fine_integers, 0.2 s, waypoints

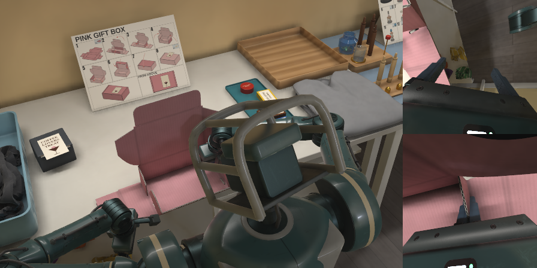R 547 -104 797, 35 1 -94, 3 -100 0, 2. L 356 231 789, 27 -14 -95, -84 44 -30, 103. Base. Camera -465 311 1823, 73 -27 -63, -38 -92 -4
54689,-10384,79735,-30829,-452,-5538,234,35569,23067,78867,-15312,25297,-3878,10348,0,0,0

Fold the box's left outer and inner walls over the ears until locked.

54601,-10287,77947,-30824,-671,-5174,0,37415,22297,72867,-13857,23641,-7383,10348,-21,27,0
